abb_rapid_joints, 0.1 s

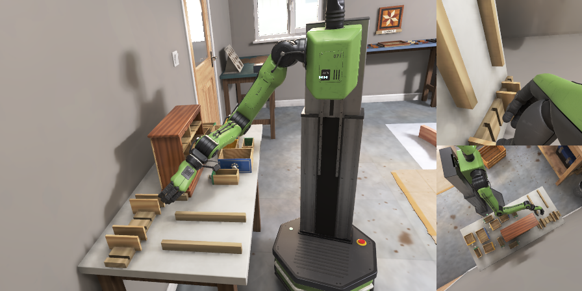R joints 9 34 90 -50 -22, 564 -487 86, 19 -73 -65, 97 25 0, 25, tips 15 27 124, 21 67 125, 4 67 126, -12 67 122. Torso joints 712. Base. Camera 1252 74 663, -81 -40 -42, -39 91 -11
MoveAbsJ [9.4,34.5,89.9,-50.4,-21.8], vmax, fine, tool0;
g_MoveTo 24.5;
Set_thumb [15.2,27.2,124.2];
Set_index [20.9,66.7,125.3];
Set_middle [4.4,66.7,125.6];
Set_ring [-12.0,66.9,122.0];
Set_torso [712.0];
Set_base [0.0,0.0,0.0];

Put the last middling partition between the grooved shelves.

MoveAbsJ [9.6,34.6,88.8,-49.3,-21.9], vmax, fine, tool0;
g_MoveTo 24.4;
Set_thumb [15.4,27.1,124.2];
Set_index [20.9,66.3,125.3];
Set_middle [4.5,66.8,125.5];
Set_ring [-12.0,66.9,121.9];
